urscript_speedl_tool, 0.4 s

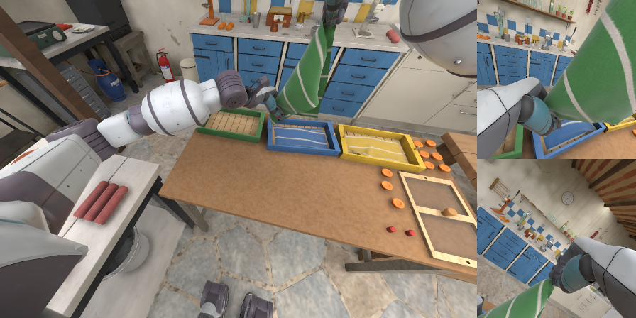R 216 106 481, 30 85 43, 23 -50 84, 0, tips 21 54 152, 33 64 155, 6 59 153. L 171 410 504, 67 72 -19, -27 -1 -96, 0, tips 19 -51 153, 29 -63 155, 7 -57 153. Base. Head 15 54. Camera 596, 0 81 58, 100 0 0

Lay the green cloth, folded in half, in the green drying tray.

speedl(in_tool([0.000, 0.000, 0.000, 0.00, 0.00, 0.00]), a=5) # right
rq_move(255) # right
set_thumb([0.000, 0.000, 0.000]) # right
set_index([0.000, 0.000, 0.000]) # right
set_middle([0.000, 0.000, 0.000]) # right
speedl(in_tool([0.011, 0.002, 0.007, 0.00, 0.00, 0.00]), a=5) # left
rq_move(255) # left
set_thumb([0.000, 0.000, 0.000]) # left
set_index([0.000, 0.000, 0.000]) # left
set_middle([0.000, 0.000, 0.000]) # left
set_base([0.000, 0.000, 0.000])
set_head([0.00, 0.00])
